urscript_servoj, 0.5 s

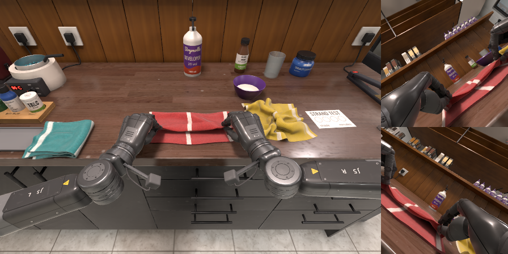R joints 87 53 -108 128 -26 -62 107, 525 -113 950, 74 23 -63, 60 19 78, 0, tips 18 37 125, 23 51 126, 7 48 125, -11 43 56, -22 42 51. L joints 51 50 -67 129 -23 -55 81, 515 103 952, 75 -23 -62, -59 18 -78, 0, tips 16 -44 122, 26 -46 124, 6 -46 124, -10 -43 56, -22 -42 51. Torso joints 241. Base. Head 0 39. Camera 122 0 1333, 72 0 -70, 0 -100 0
servoj([1.5185, 0.9182, -1.8906, 2.2312, -0.4599, -1.0850, 1.8743]) # right
rq_move(255) # right
set_thumb([0.018, 0.037, 0.125]) # right
set_index([0.023, 0.051, 0.126]) # right
set_middle([0.007, 0.048, 0.125]) # right
set_ring([-0.011, 0.043, 0.056]) # right
set_little([-0.022, 0.042, 0.051]) # right
servoj([0.8870, 0.8765, -1.1771, 2.2598, -0.4019, -0.9645, 1.4177]) # left
rq_move(255) # left
set_thumb([0.016, -0.044, 0.122]) # left
set_index([0.026, -0.046, 0.124]) # left
set_middle([0.006, -0.046, 0.124]) # left
set_ring([-0.010, -0.043, 0.056]) # left
set_little([-0.022, -0.042, 0.051]) # left
set_torso([0.241])
set_base([0.000, 0.000, 0.0000])
set_head([-0.0016, 0.6809])

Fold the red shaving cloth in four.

servoj([1.5184, 0.9183, -1.8905, 2.2312, -0.4608, -1.0851, 1.8747]) # right
rq_move(158) # right
set_thumb([0.014, 0.020, 0.124]) # right
set_index([0.023, 0.074, 0.124]) # right
set_middle([0.007, 0.074, 0.125]) # right
set_ring([-0.011, 0.042, 0.062]) # right
set_little([-0.021, 0.040, 0.057]) # right
rq_move(167) # left
set_thumb([0.015, -0.022, 0.124]) # left
set_index([0.025, -0.070, 0.125]) # left
set_middle([0.006, -0.072, 0.125]) # left
set_ring([-0.010, -0.041, 0.062]) # left
set_little([-0.022, -0.040, 0.056]) # left
set_base([0.000, 0.000, 0.0002])
